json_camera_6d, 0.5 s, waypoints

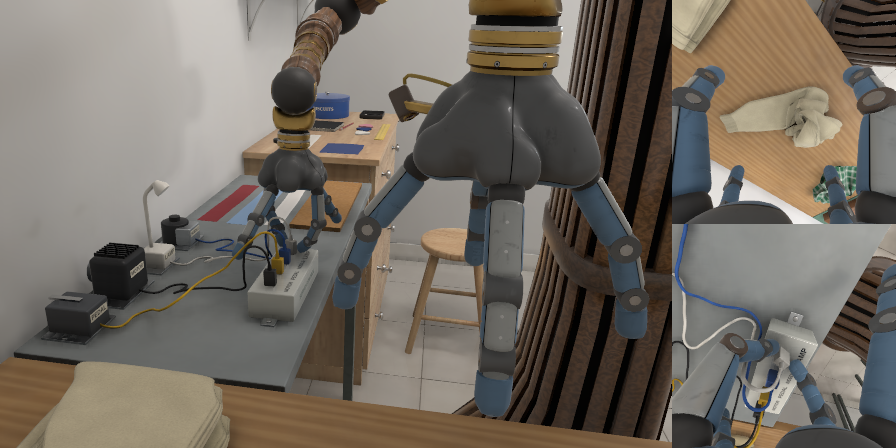R -84 32 1083, -3 96 29, 81 20 -56, 26, tips 0 -23 178, 143 0 160, 0 23 179, -142 0 161. L 117 63 448, -1 94 35, 18 -34 92, 195, tips 0 110 179, 110 0 179, 0 -110 179, -110 0 179. Camera 484, 2 -94 -35
{"right": {"position": [-0.084, 0.032, 1.083], "rotation": [0.590, -0.217, 0.778, 0.807, 0.200, -0.556], "gripper": 0.026, "thumb": [0.000, -0.023, 0.178], "index": [0.143, 0.000, 0.160], "middle": [0.000, 0.023, 0.179], "ring": [-0.142, 0.000, 0.161]}, "left": {"position": [0.117, 0.063, 0.448], "rotation": [-0.983, -0.076, 0.166, 0.182, -0.345, 0.921], "gripper": 0.195, "thumb": [0.000, 0.110, 0.179], "index": [0.110, 0.000, 0.179], "middle": [0.000, -0.110, 0.179], "ring": [-0.110, 0.000, 0.179]}}

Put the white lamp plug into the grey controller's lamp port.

{"right": {"position": [-0.053, -0.032, 1.112], "rotation": [0.590, -0.216, 0.778, 0.806, 0.200, -0.557], "gripper": 0.052, "thumb": [0.000, -0.038, 0.179], "index": [0.147, 0.000, 0.157], "middle": [0.000, 0.038, 0.179], "ring": [-0.146, 0.000, 0.158]}, "left": {"position": [0.117, 0.063, 0.448], "rotation": [-0.983, -0.076, 0.166, 0.182, -0.344, 0.921], "gripper": 0.195, "thumb": [0.000, 0.110, 0.179], "index": [0.110, 0.000, 0.179], "middle": [0.000, -0.110, 0.179], "ring": [-0.110, 0.000, 0.179]}}
